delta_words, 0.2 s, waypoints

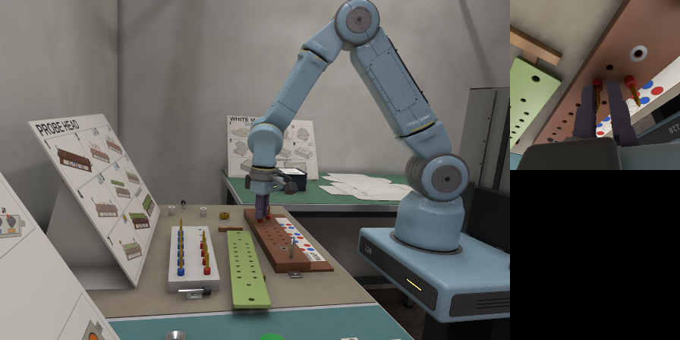R 31 260 843, 0 100 0, 54 0 84, 13. Base. Camera 306, 1 17 98, 100 -7 0

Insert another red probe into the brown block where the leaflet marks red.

R up 15 near 1 B500500500
